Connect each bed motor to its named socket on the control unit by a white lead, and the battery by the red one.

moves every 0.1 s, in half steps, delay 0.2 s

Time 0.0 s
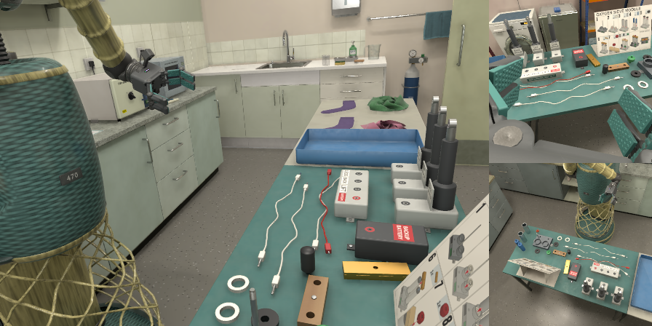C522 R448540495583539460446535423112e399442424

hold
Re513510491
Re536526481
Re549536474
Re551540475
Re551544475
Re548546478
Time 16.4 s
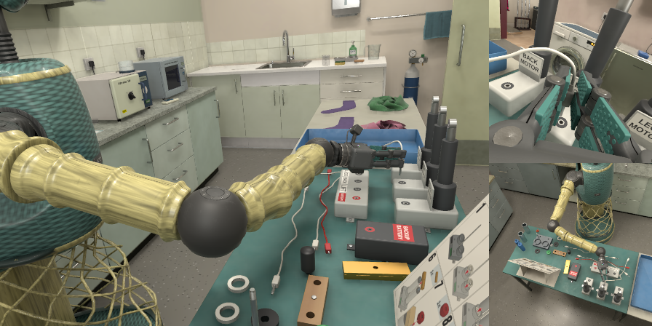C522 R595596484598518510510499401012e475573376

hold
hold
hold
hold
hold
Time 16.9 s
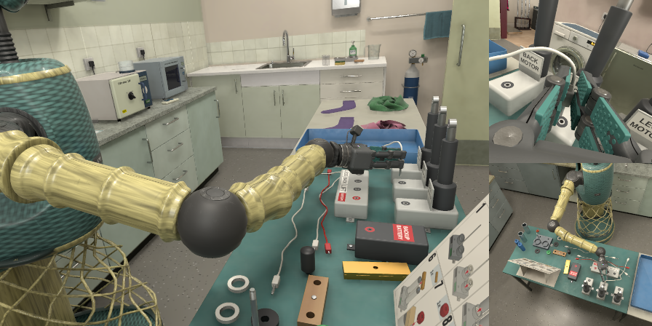C522 R595597484598518510510499401012e475573376

hold
hold
hold
hold
hold
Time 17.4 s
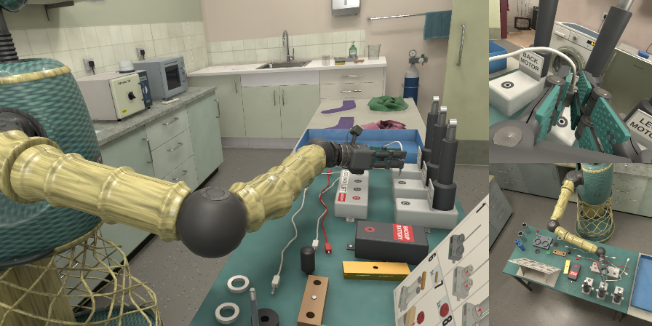C522 R595597484598518510510499401012e475573376

hold
hold
R500506496
R499514494
R499516492
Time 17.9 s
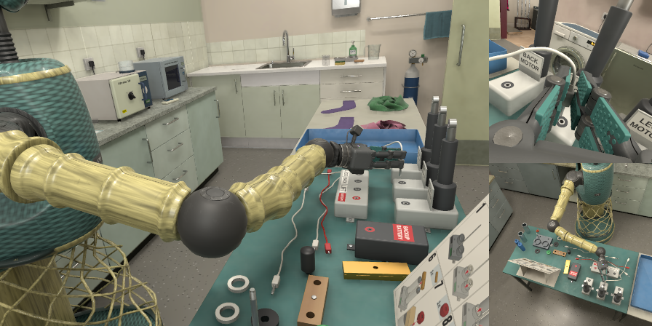C522 R595597484598518510510499401012e475573376

R501512494
R502508498
R504506500
R504506500
R504504500
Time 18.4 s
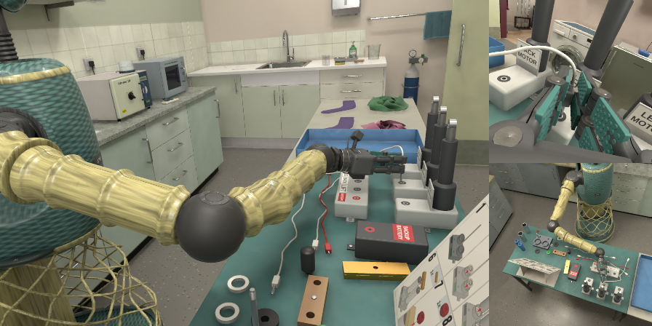C522 R595600482598518510510499401012e475575376

R502504500
R500504500
R498506500
R498506500
hold
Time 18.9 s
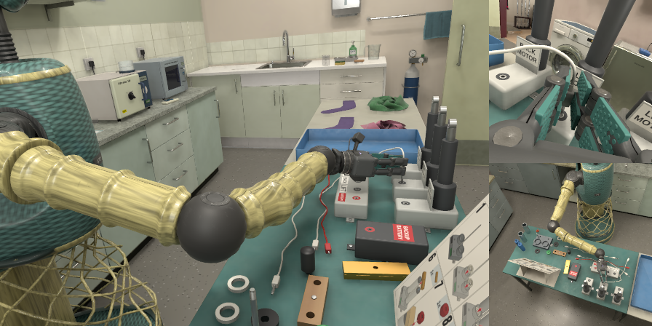C522 R596602483598518510510499401012e475576376

R498504502
hold
hold
R498508500
R498518500
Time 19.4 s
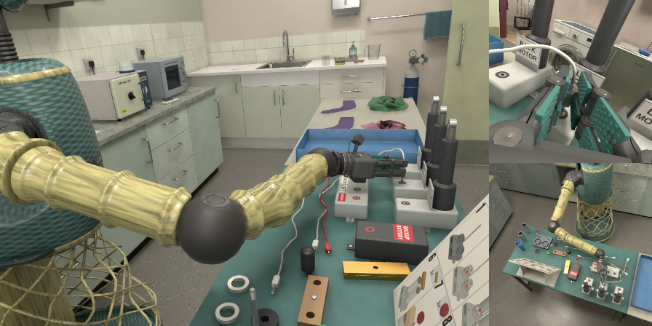C522 R596603483598517510510499401012e475576376

R500524500
R500524500
hold
R500512500
hold
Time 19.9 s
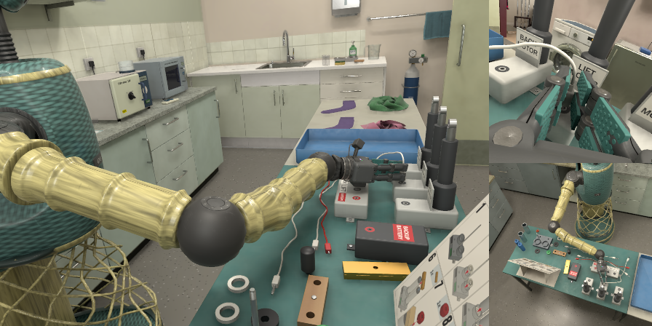C522 R596606482598517510510500401012e475578377

hold
R500508500500500502500
R500510500
R500518502
R500526502498500504500
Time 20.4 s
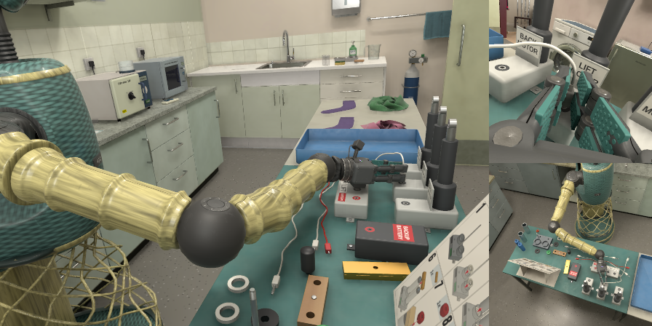C522 R596607482598517510510500401012e474579377

R500528502
R500532500
R500532500499500506500
hold
hold
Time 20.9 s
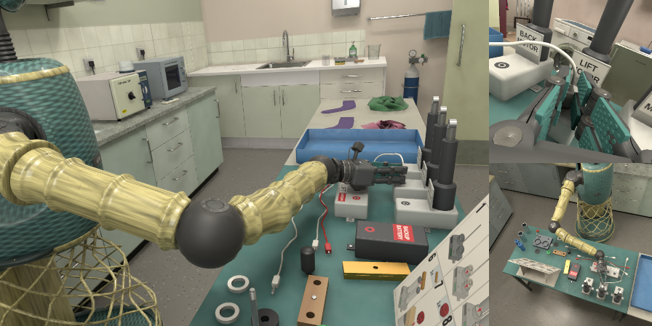C522 R596608482598516510510500401012e474580377

R500520502497500506500
R500510502498500504500
R500504502
R498498502498498502500e498502498
R498496502
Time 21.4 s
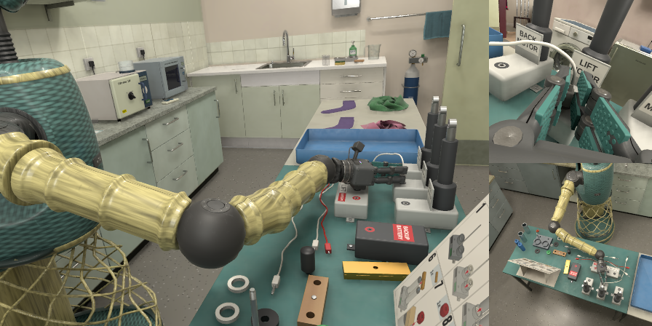C522 R596608482598517510510500400012e474579377

R498496500500500500500
hold
hold
R498498502500500500512
R500500500
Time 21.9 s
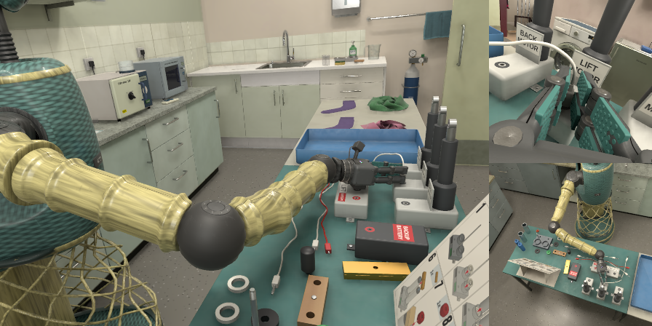C522 R596608482598518510510500401012e474580377

hold
hold
hold
hold
hold
hold
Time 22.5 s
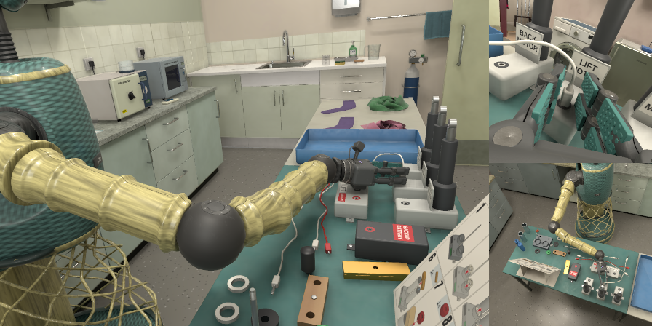C522 R596608482598518510510500401025e474580377

R474492502
R449482505500500502500
R431474512499502510500
R424472523498502522500
R431476532497504532500
R443482533497506536504
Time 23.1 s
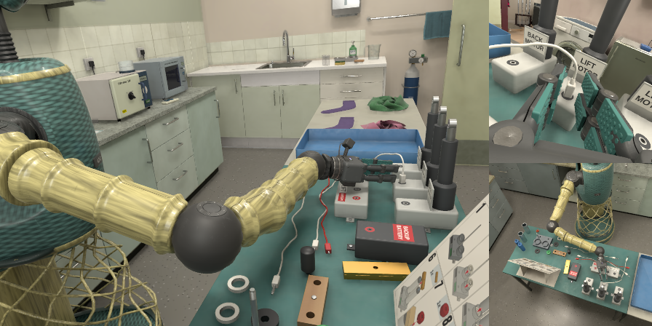C522 R587605483597521510510500401025e473577373

R450486536496506538500
R454488538496506540508
R456488544498506540500
R457488546498506540505
R457490548498508540500e521482556
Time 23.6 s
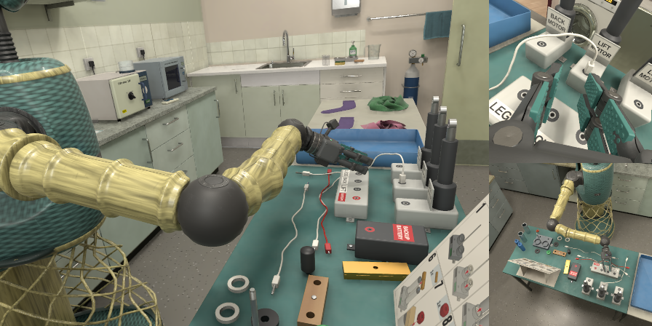C522 R571600492586550505506500400034e477567377

R459492548500510538504
R463494553500512538500
R465494553500512538505
R465496553501514536500
R469500551503514534505
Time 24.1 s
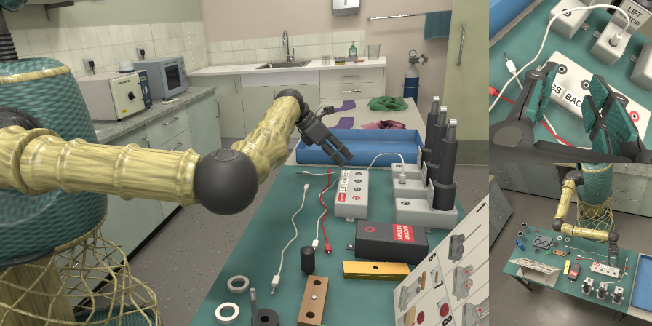C522 R560598505564577499498500400043e482561392

R471502552505516535500
R471504550505516535500
R473506548505518533500e505516571
R478508546507518531500e504516567
R480512544507520531500e500518562
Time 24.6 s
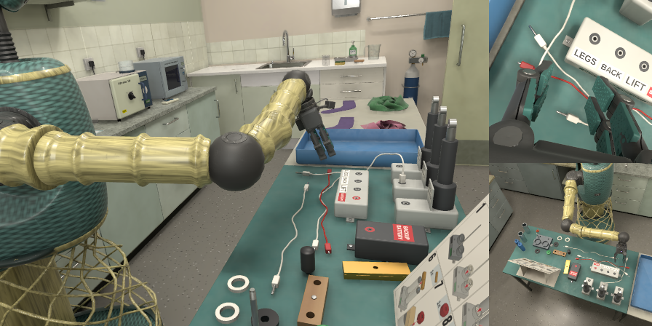C522 R551598520531595494483500402053e486562416

R480514540509520531500e499516554
R482518539511520529500e500498540
R487520533511520527500e501492532
R487526531510518525500
R487536529508516521500
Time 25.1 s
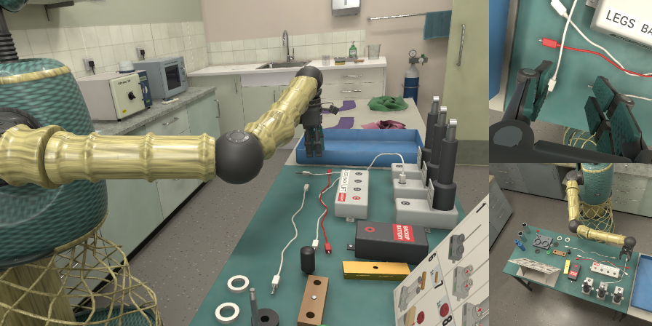C522 R546602530504600498466500406053e486564427

R492538519505510511500
R497534510
R498520504502500500500
R500508502
hold
